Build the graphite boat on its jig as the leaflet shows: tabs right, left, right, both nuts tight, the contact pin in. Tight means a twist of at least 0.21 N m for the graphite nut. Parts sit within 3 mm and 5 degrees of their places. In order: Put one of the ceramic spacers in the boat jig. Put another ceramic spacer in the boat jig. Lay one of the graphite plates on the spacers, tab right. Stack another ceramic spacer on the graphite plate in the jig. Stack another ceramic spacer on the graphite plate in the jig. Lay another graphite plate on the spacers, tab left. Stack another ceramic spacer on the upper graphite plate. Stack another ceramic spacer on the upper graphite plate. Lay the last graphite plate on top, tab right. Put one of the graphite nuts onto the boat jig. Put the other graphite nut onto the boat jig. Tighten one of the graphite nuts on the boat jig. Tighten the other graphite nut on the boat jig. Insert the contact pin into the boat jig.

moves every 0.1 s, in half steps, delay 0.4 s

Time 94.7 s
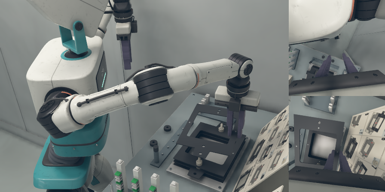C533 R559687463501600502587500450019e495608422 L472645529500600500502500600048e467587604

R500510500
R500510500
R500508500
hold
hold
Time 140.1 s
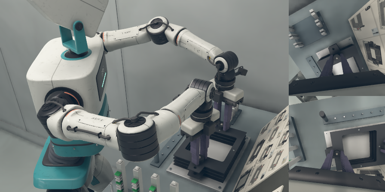C533 R529697452500600500587500548029e485621393 L556698495500600500549500413028e503621549

R499500501501608499500 L497500500500610500500
R499500501500608500500e499486504 L497500500501610501500
R499500501500608500500 L497500500501610501500
R499500501500608500500 L499500499500608500500e501502499
R499500501500604500500 L499500499499604501500
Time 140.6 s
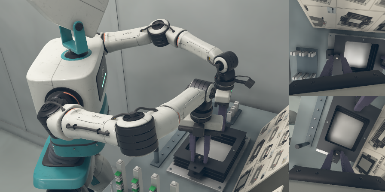C533 R529697452500600500587500450029e484619393 L556698495501600500450500413028e504623550

R499500501500596500500 L497500500499598501500
R499500501500578500500 L497500500500578500500
R499500501500560500500e499488504 L497500500500558500500
R499500501500552500500 L497500500500550500500
R499500501500548500500 L497500500500550500500
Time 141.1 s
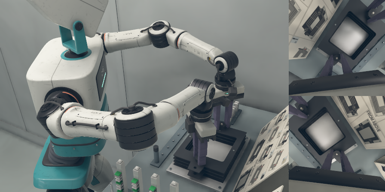C533 R529698452500600500506500400029e484615394 L556698495500600500400500495028e505625550

R499500501500548500500 L497500500500550500500
R499500501500548500500 L497498500500548500500
R499500501500550500500 L497498500500548500500
R499500501500548500500 L497498500500548500500
R499500501500542500500 L497498500500542503500
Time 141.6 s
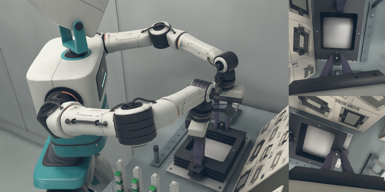C533 R529698452500600500456500410029e484613395 L556698495500600500410500544028e505626551

R499500501500534500500 L497498500500534503500
R500500500500520500500 L497498500500522500500
hold
hold
R501498499500514500500e497490503
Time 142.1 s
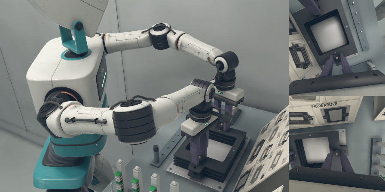C533 R529698453500600500423500436029e484612396 L556698495500600500435500576029e505627550

R501498499500528500500
R500498500500540500500
R499500501500546500500
R500500500499548499500
R500500500500550500500
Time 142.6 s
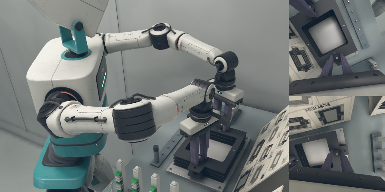C533 R529698452500600500415500448028e483611396 L556698495500600500437500577029e505627551

R500500500500550500500
R500500500500550500500
R499500501500546500500
R500500500500538500500
R500500500500522500500
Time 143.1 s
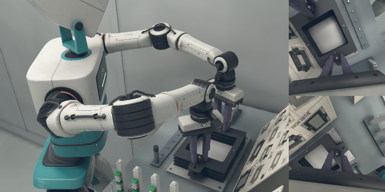C533 R529698453500600500401500490027e483609397 L556698495500600500437500577029e505627551

R499500499500510500500
hold
hold
R499498499500504500510 L499500501501500501510
hold
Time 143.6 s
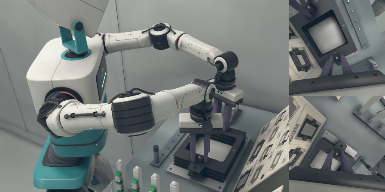C533 R529698453500600500401500510028e483608397 L556698495500600500437500578029e505627551

hold
L500498500500500500500
hold
hold
R501492501500500500500 L501492501
R499476501500498500500 L500476500
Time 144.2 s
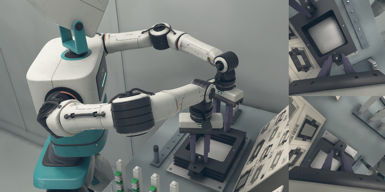C533 R529697452500600500401500511038e483608397 L555698495500600500437500578039e505627550

R494460503500486500500 L500446503
R486448506500468500500 L502416510
R473452510500446500500e486482495 L503400517
R463472515500424500500e489492492 L503402525
R459488516500410500500e493502490 L503416525
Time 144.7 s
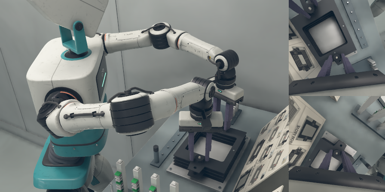C533 R529694453500600500400500510038e482606397 L555694495500600500437500578039e504624550

R456494516500404500500 L503436520
R456494519500402500500 L503458511
R455494518499404501500 L500482506
R456494516499404501500 L500496503
R458494518500404500500e497504494
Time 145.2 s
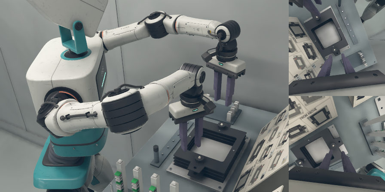C533 R520685456500600500415500447038e478605394 L556669500500600500437500578039e502613551

R458494518501404501500e497502497
R456494519501404501500
R456494519500404500500
R456494516500404500500
R459500516499410501500
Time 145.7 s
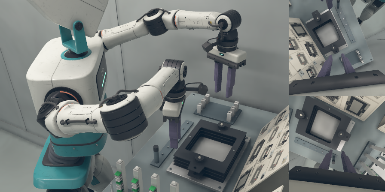C533 R508683461501600500491500400038e478607392 L556665502500600500437500578039e501612550

R466512515500422503500e510508504
R476520510501444501500
R485524504501470501500
R492520503500488500500
hold
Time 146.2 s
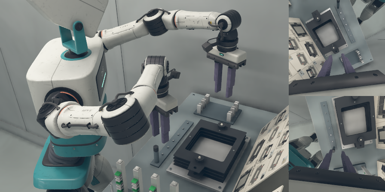C533 R496683466500600500572499431038e480609393 L556665501500600500437500578039e501612550

hold
hold
R501504499
R503510500
R500520500
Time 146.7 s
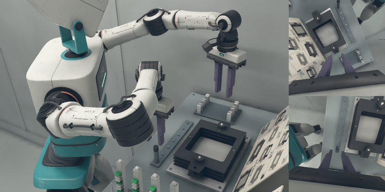C533 R493687467500600500585500447038e481611393 L556665502500600500437500578039e501612550

R500526500
R500530500
R500530500
R500522500
R500512500
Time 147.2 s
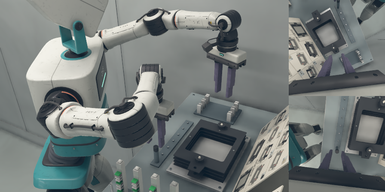C533 R493692467500600500585500447038e482613393 L556665502500600500437500578039e501612550

hold
R500502500
R500500500500500500471
R500500500
hold
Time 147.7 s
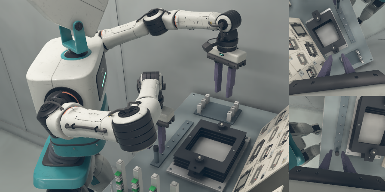C533 R493696467500600500585500447038e483615393 L556665502500600500437500578039e501612550

hold
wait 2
R500498500
R500490500
R500476500
R500456500
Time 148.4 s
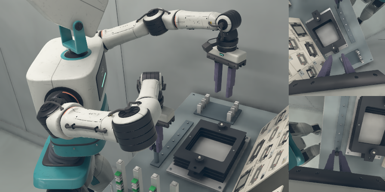C533 R493696467500600500585500447017e483615393 L556665502500600500437500578039e501612550

R500442500e484470499
R500442500
R503450497
R517470486
R535488470
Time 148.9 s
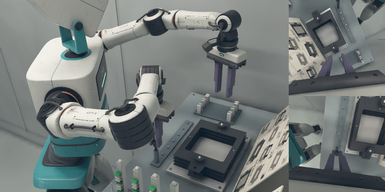C533 R493687467500600500585500447017e481611393 L556665502500600500437500578039e501612550

R556498454
R570500442
R575500437
R575500437e487512482
R570500442
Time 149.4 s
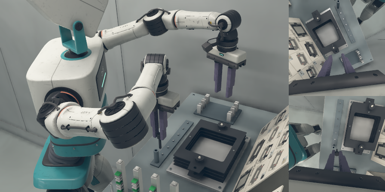C533 R501680461500600500585500447017e477611389 L556665502500600500437500578039e501612550

R559500451
R539504468
R520506483
R507506496 L500500500
R503508500
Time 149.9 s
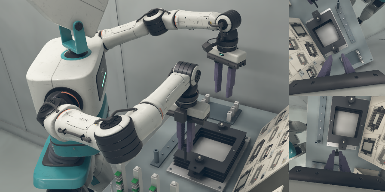C533 R521680444500600500585501447017e475615385 L557665502500600500437500578039e501612550

R500510500
R500508500
R500506500
hold
hold
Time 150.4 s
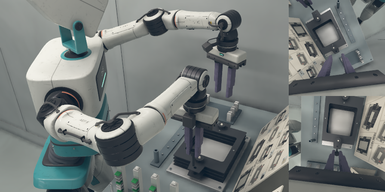C533 R523682442500600500585500447017e475617384 L557665502500600500437500578039e501612550

hold
R500502503
R501502504
R503504506
R504506507
R506506508
R506506508
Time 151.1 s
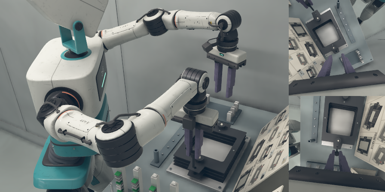C533 R523683443500600500585500447017e475617384 L556665501500600500437500578039e501612550

R506506506
R504508504
R501510504
R501510501
R500510500
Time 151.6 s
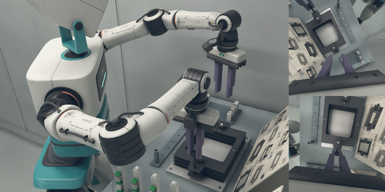C533 R524685445500600500585500447017e477617386 L557665501500600500437500578039e501612550

R500512500
R500512500
R500512500
R500512500
R500510500
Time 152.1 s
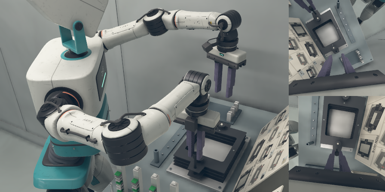C533 R524687445500600500585500447017e478619386 L557665501500600500437500578039e501612550

R500510500
R500512500
R500512500
R500512500
R500510500
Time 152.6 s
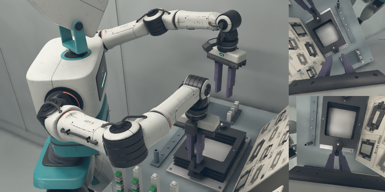C533 R524691445500600500585500447017e478620386 L557665501500600500437500578039e501612550

R499510501
R500510500
R500512500
R500512500
R500510500
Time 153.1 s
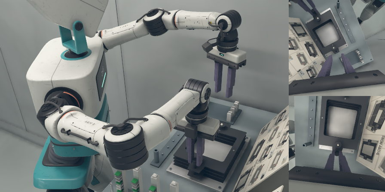C533 R524694445500600500585500447017e479621386 L557665501500600500437500578039e501612550

R500508500
R500506500
hold
hold
R500500500500500500518
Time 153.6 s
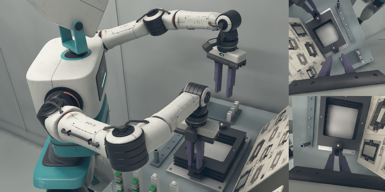C533 R524697445500600500585500447017e479622386 L557665501500600500437500578039e501612550

Re499492501
hold
hold
hold
hold
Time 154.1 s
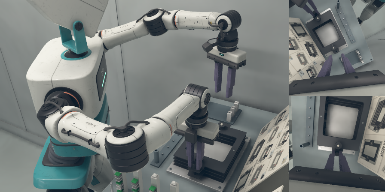C533 R524697445500600500585500447017e479622386 L557665502500600500437500578039e501612550

hold
R500492500
R500480500
R500460500
R500438500
R492420503
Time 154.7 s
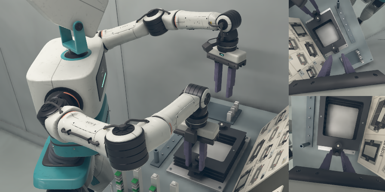C533 R524697445500600500585500447035e479621386 L557665501500600500437500578039e501612550

R479408505
R456410508
R434420511e472462492
R422440514e470466491
R421460515
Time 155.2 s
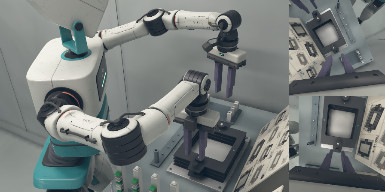C533 R523681446500600500585500447035e476615386 L557665501500600500437500578039e501612550

R435476512
R456488508
R476496505
hold
hold
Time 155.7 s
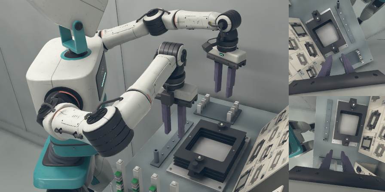C533 R505664449501600500585499447035e469608383 L556665501500600500437500578039e501612550

R500500500
hold
hold
hold
hold
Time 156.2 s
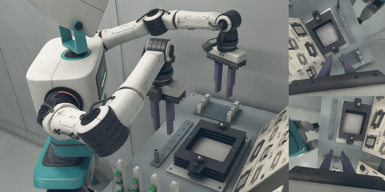C533 R500663450500600500585500447035e468608383 L557665501500600500437500578039e501612550

hold
hold
hold
hold
hold
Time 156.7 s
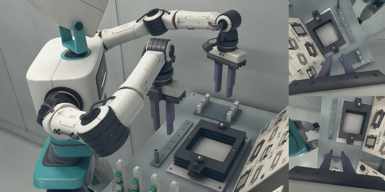C533 R500663450500600500585500447035e468608383 L557665501500600500437500578039e501612550

hold
hold
hold
hold
hold
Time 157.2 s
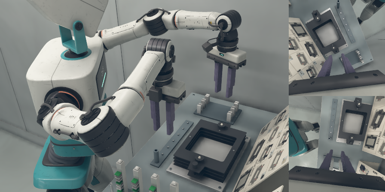C533 R500663450500600500585500447035e468608383 L557665501500600500437500578039e501612550

done
